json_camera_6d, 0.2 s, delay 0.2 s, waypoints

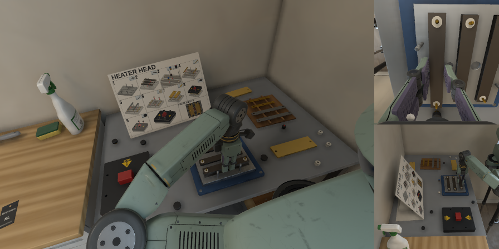R 138 137 635, 12 71 69, -25 -65 71, 24. Base. Camera 1459, -11 -71 -69
{"arm": {"position": [0.138, 0.137, 0.635], "rotation": [-0.961, 0.257, -0.104, -0.252, -0.653, 0.714], "gripper": 0.024}, "base": [0.000, 0.000, 0.000]}

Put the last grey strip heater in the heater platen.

{"arm": {"position": [0.140, 0.141, 0.640], "rotation": [-0.961, 0.257, -0.104, -0.252, -0.653, 0.714], "gripper": 0.016}, "base": [0.000, 0.000, 0.000]}
